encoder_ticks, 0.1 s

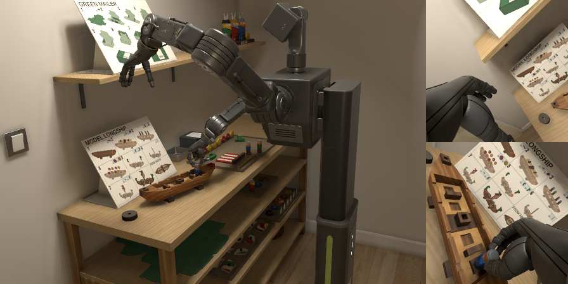R joints 73 33 -101 109 31 -65 79, 503 -52 942, 1 -1 -100, 97 23 1, 15, tips 13 24 104, 20 52 106, 5 52 105, -9 36 47, -18 35 43. L joints -6 126 30 105 111 -66 33, 475 315 1354, 0 0 -100, -100 0 0, 81, tips 13 10 103, 18 -89 104, 3 -90 105, -11 -90 102, -24 -88 86. Torso joints 824. Base. Camera -376 1375 1574, 46 -83 -30, -88 -47 -4
2881,2428,897,3286,2404,1309,2950,15,13,24,104,20,52,106,5,52,105,-9,36,47,-18,35,43,1975,3479,2390,3248,3312,1294,2423,81,13,10,103,18,-89,104,3,-90,105,-11,-90,102,-24,-88,86,824,0,0,2048

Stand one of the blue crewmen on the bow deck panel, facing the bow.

2875,2444,904,3283,2414,1341,2946,1,14,33,102,19,48,104,5,48,104,-9,36,47,-18,35,44,1975,3479,2389,3248,3312,1294,2423,81,13,10,103,18,-89,104,3,-90,105,-11,-90,102,-24,-88,86,824,0,0,2048
